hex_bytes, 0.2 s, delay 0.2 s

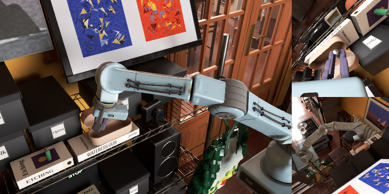R -155 555 652, -32 95 5, -93 -30 -18, 12. Base. Camera 673, 0 56 83, 100 0 0

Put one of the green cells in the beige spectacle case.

7CC7838698EA7445EEFFF800800800
